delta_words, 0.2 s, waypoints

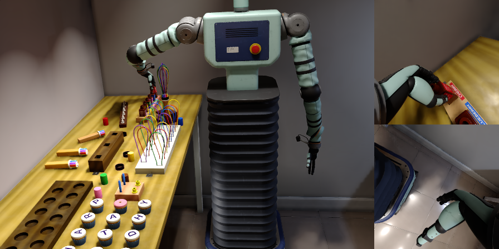R 561 1034 1859, -31 70 -64, 34 72 61, 81, tips 13 -10 103, 18 89 104, 3 90 105. L -243 687 2312, 20 96 -21, -17 -18 -97, 24, tips 13 -19 104, 18 -56 105, 3 -57 106. Base. Camera 1588, -2 37 93, 100 6 0

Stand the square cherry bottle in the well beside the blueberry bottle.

Rt500500500i500500500m500500500 L left 2 down 4 away 3 tipaway 0 close 15t502484496i500510497m500505498 B500500500
